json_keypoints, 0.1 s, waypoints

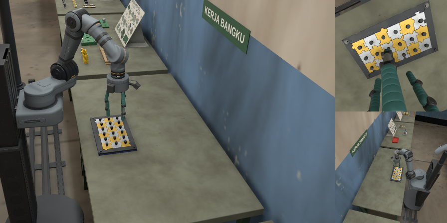R 409 -98 131, 0 0 -100, -39 92 0, 76. Base. Camera 218 -1612 1074, 24 82 -52, 97 -24 6
{"arm": {"points": [409.6, -97.7, 250.8, 427.6, -142.4, 130.9, 390.5, -54.1, 130.7]}, "base": [0.0, 0.0, 0.000]}

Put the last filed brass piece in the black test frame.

{"arm": {"points": [442.3, -101.1, 288.8, 468.5, -164.8, 168.1, 414.6, -35.4, 169.5]}, "base": [0.0, -0.4, 0.001]}
